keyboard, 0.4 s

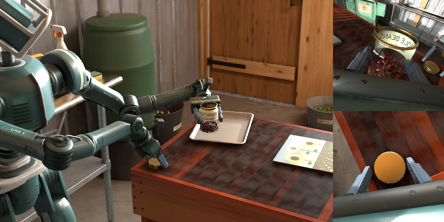R -64 887 1646, 35 87 36, 70 1 -72, 77. L 135 785 1770, 10 23 -97, -99 3 -10, 73. Camera 903, -1 39 92, 100 3 0

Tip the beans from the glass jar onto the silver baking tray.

R> a3 r15 s3 z14 L> d15 f6 w22 i8 q1 l7 x10
